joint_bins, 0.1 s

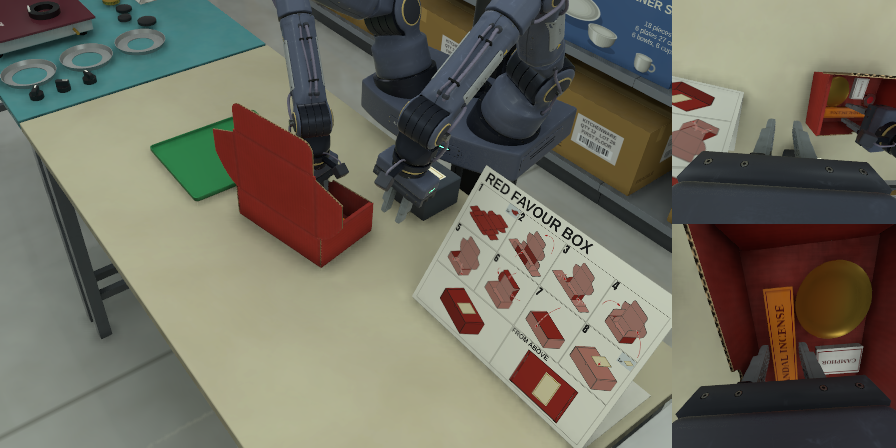R joints -2 58 17 96 -53 45 -34, 472 -69 24, -1 0 -100, 100 -1 -1, 42. L joints -14 36 -18 88 3 57 -4, 516 184 181, 0 -21 -98, -1 -98 21, 24. Torso joints 589. Base. Camera 1346 783 1052, -56 -50 -67, -68 74 1

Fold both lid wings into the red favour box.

127 116 133 129 135 137 124 97 128 128 128 128 128 128 128 56 128 128 128 128
